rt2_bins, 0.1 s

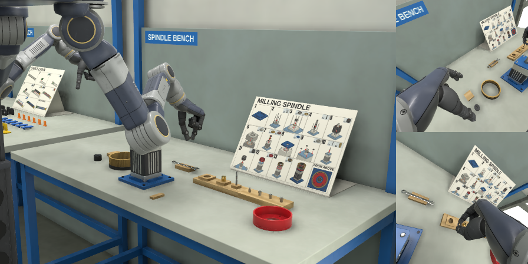R 519 -141 1022, 0 0 -100, 97 -24 0, 0, tips 15 37 124, 16 57 125, 7 45 63, -10 43 56, -22 41 51. L 463 350 1150, -9 -33 -94, -97 26 0, 96, tips 15 8 124, 24 -102 126, 6 -102 125, -10 -40 66, -21 -40 59. Base. Camera -550 -1220 1382, 70 68 -22, 70 -71 1

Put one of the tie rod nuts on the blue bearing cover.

0 124 145 135 127 128 135 255 128 128 128 128 128 128 128 128 128 128 128 128 128 128 128 128 128 128 128 128 128 2 128 128 128 128 128 128 128 128 128 128 128 128 128 128 128 128 128 128
